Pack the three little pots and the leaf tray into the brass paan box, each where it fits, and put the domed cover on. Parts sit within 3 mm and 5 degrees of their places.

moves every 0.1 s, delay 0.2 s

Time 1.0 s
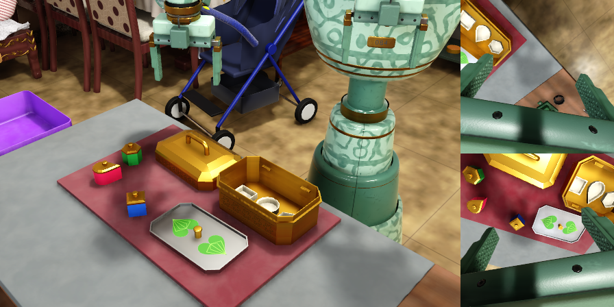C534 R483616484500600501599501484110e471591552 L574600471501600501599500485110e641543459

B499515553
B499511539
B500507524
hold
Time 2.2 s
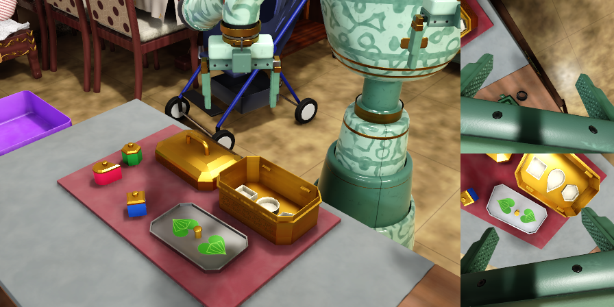C534 R505618463499600501600500503096e484591525 L600600469500600501600500506110e671543472

R463529502500508500466
R461529502500509501500
R460530502499509501500e522518501
R460530501499508501500e526518495
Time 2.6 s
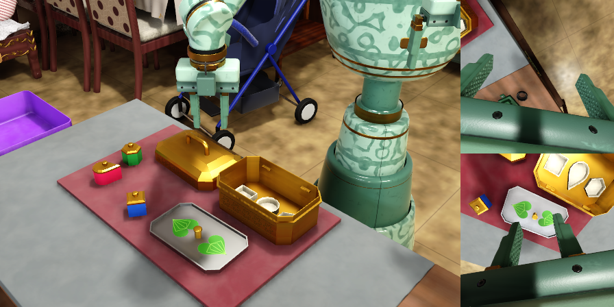C534 R490630464500600501600500491036e489598531 L600600469500600501600500506110e672543472

R461530502500508501500e526515487
R461530502500509501500e525511481
R461531501500509501500e522507475
R462531501500508501500e518501470
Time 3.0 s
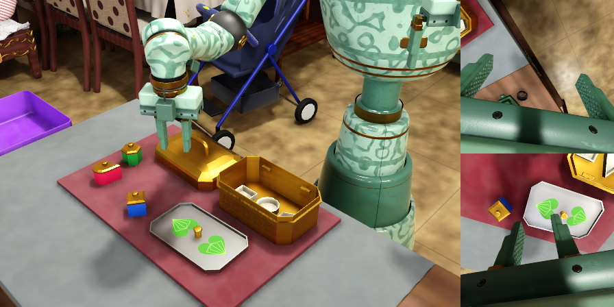C534 R472643465501600501598499479036e499605529 L600600469500600501600500506110e672543472

R464531501500508502500
R467530501500508502500
R476525500500506501500
R486518499
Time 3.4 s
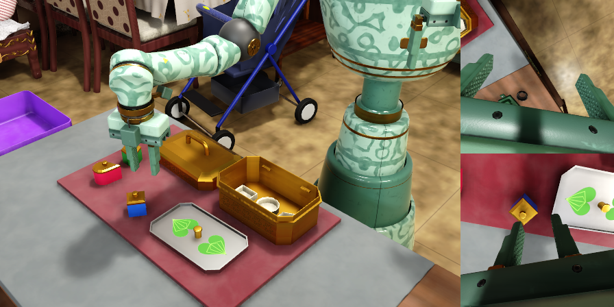C534 R455657465501600501594500466036e506606517 L600600469500600500600500506110e671543472

R493508499499501502500
hold
R499499500
hold
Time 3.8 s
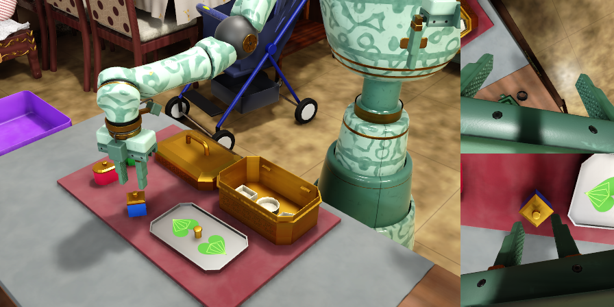C534 R450664465500600500593500462036e505602511 L600600469500600501600500506110e672543472

R500501500
R499509500
R499517501
R499517501
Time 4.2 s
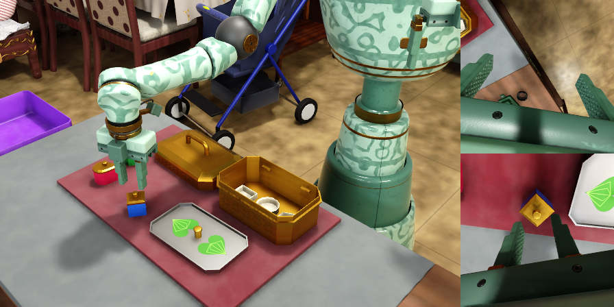C534 R450665465500600500593501462036e505602511 L600600469500600501600499506110e672543472

R499514500500500500488
R499509500e501497494
R500505501e503499496
Re502500499
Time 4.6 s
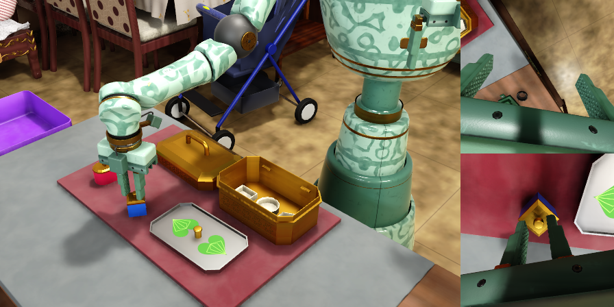C534 R449672465500600501593500462024e504600509 L600600469500600501600500506110e671543472

hold
hold
R501501500500500500476
hold
hold
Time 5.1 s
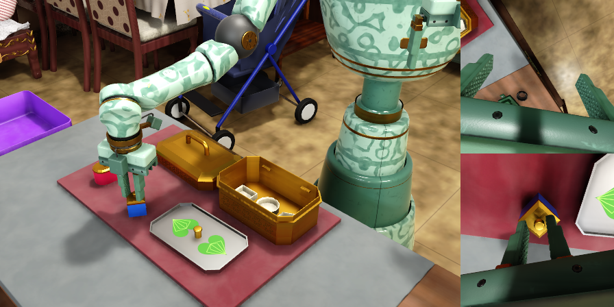C534 R449672465499600500593501462024e505600508 L600600469500600501600500506110e671543472

hold
R500501501
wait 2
R501491502
R505480502500499500500
R517471503500495500500
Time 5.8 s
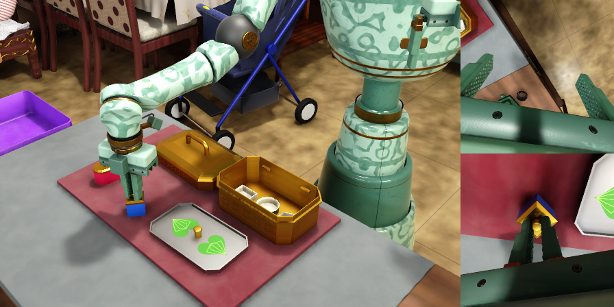C534 R449672465499600500593501462012e505600508 L600600469500600501600500506110e672543472

R531467506500490500500e517520525
R542470507500486500500e517520532
R549476507500484499500e515518533
R552481508500483499500e512515533
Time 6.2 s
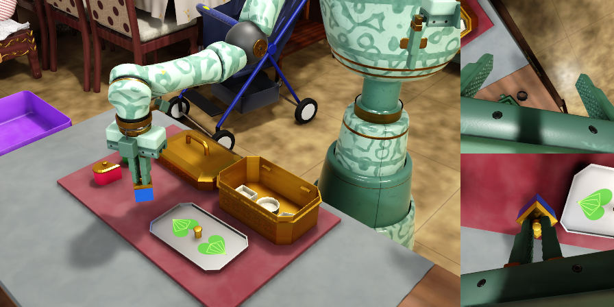C534 R456661467498600500595502470012e511607515 L600600469501600501600499506110e671543472

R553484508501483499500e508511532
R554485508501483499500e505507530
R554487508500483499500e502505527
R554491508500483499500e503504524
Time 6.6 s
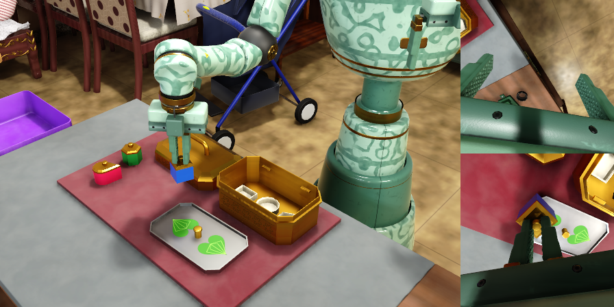C534 R478652470498600500600502494012e517614530 L600600469501600501600499506110e671543472

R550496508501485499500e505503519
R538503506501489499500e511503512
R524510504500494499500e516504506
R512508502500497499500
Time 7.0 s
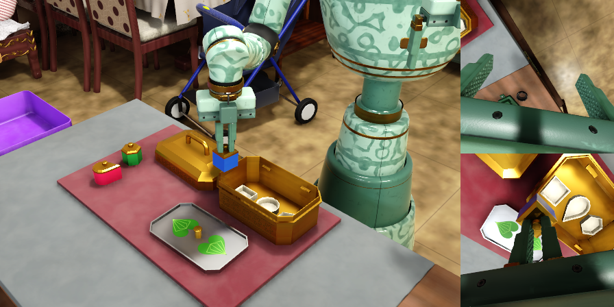C534 R501648474498600500598502519012e519616540 L600600469501600501600499506110e671543472

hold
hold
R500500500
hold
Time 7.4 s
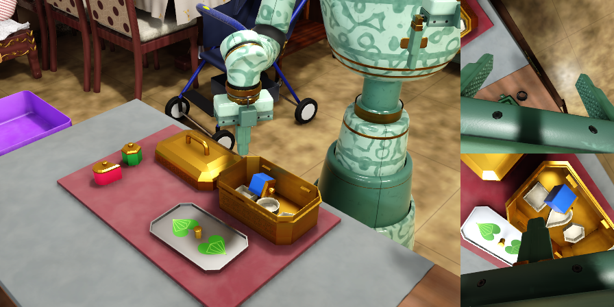C534 R508651475499600500597501525000e523617542 L600600469500600501600500506110e671543472

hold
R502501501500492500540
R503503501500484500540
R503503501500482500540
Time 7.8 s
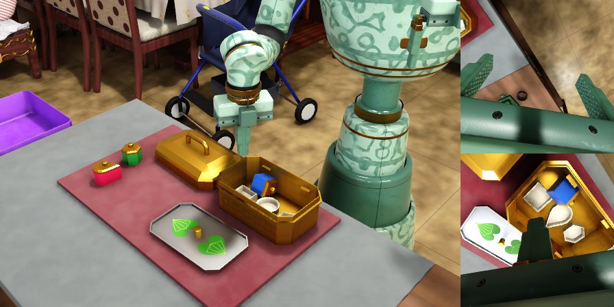C534 R508651474499600500597501525000e523617542 L600600469500600501600500506110e671543472

R504503501500482500526
R504503501500482500500
R504503501500482500500e493498505
R504504501500482500500e493498505
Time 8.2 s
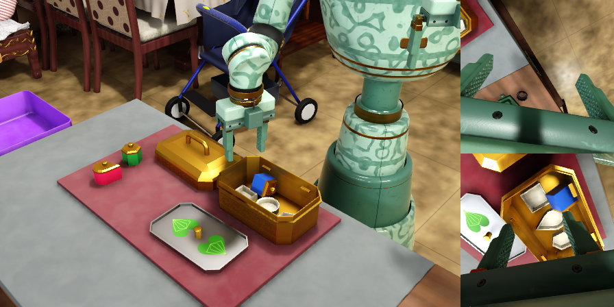C534 R509652475499600500587500549066e522617543 L600600469500600501600500506110e671543472

R504504501500482500500e494498504
R504503501499482500500e494499504
R504503501499482500500
R504503501500482500500
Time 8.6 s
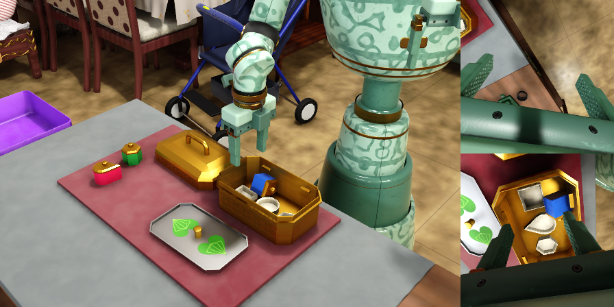C534 R511654475499600500570500571066e519616545 L600600469500600501600500506110e672543472

R504503501500483500500e499499502
R504503501500483500500e504501501
R504503501500482500500e507502501
R504503501500482500500e507502501
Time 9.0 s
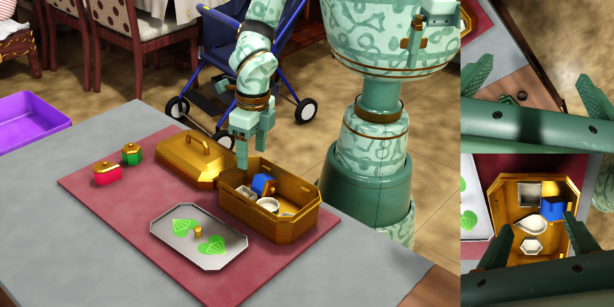C534 R513656476500600500548500588066e517615546 L600600469500600501600500506110e671543472

R504503501500482500500e502500502
R504504501500482500500e504501502
R503504501500483500500e505502501
R504503501500483500500e504501501
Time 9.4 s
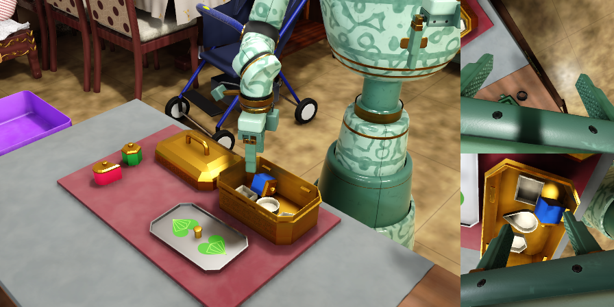C534 R515657476500600500522500598066e519616547 L600600469500600501600500506110e671543472

R504503501500482500500e504501502
R504503501499482500500e504501502
R504503501499482500500e506502501
R504503501500482500500e506501501
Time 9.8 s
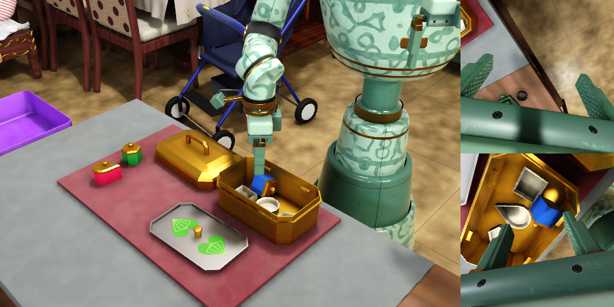C534 R516659476500600500494500600066e521616547 L600600469500600501600500506110e671543472

R504503501500482500500e506501500
R504503501500482501500e504501501
R504504501500483501500e503501501
R504504501500482500500e503501501
